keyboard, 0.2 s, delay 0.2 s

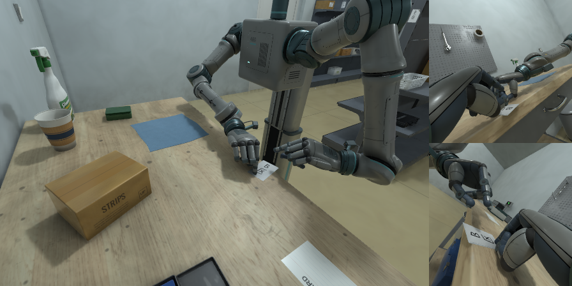R 120 377 470, 16 77 -62, 18 -64 -75, 0, tips 22 45 80, 18 49 119, 6 36 87, -9 31 78, -19 32 71. L 207 347 497, -71 60 36, 66 75 6, 0, tips 22 -49 118, 21 -78 124, 6 -36 86, -9 -31 78, -20 -32 71. Camera 383, 2 52 85, 100 -3 0

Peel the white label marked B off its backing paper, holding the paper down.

R> d2 w2 index 0 -1 0 L> f2
